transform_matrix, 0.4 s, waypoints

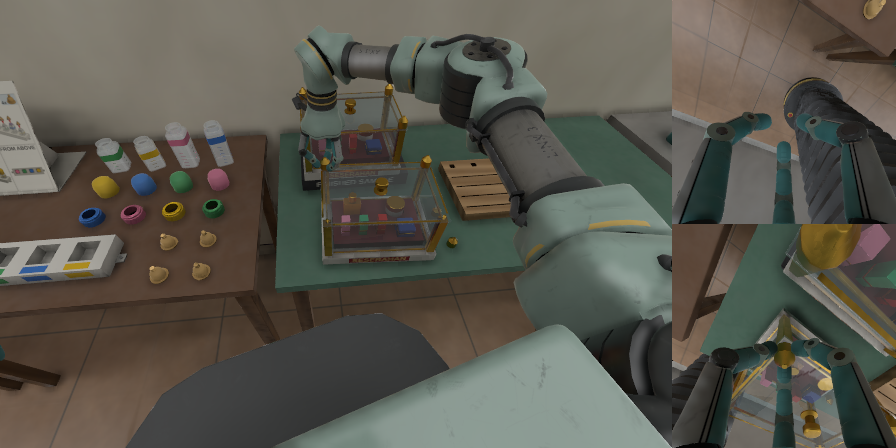R 624 -190 174, 0 0 -100, -15 -99 0, 20, tips 0 -17 146, 16 9 146, -16 10 146. L 299 344 273, 0 0 -100, 67 -74 0, 34, tips 0 25 146, 21 -13 147, -22 -13 147. Base. Camera 94 -25 635, 58 -21 -79, -34 -94 0
right matrix: 0.989 -0.148 -0.005 0.624 -0.148 -0.989 0.001 -0.190 -0.005 0.000 -1.000 0.174; gripper: 0.020; thumb: 0.000 -0.017 0.146; index: 0.016 0.009 0.146; middle: -0.016 0.010 0.146
left matrix: 0.740 0.673 0.001 0.299 0.673 -0.740 -0.002 0.344 -0.001 0.003 -1.000 0.273; gripper: 0.034; thumb: 0.000 0.025 0.146; index: 0.021 -0.013 0.147; middle: -0.022 -0.013 0.147
base: 0.000 0.000 0.000

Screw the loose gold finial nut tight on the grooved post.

right matrix: 0.331 -0.944 0.002 0.623 -0.944 -0.331 0.000 -0.190 0.001 -0.002 -1.000 0.174; gripper: 0.004; thumb: 0.000 -0.007 0.142; index: 0.001 0.002 0.139; middle: -0.001 -0.001 0.138
left matrix: 0.740 0.673 0.001 0.299 0.673 -0.740 -0.002 0.345 0.000 0.003 -1.000 0.272
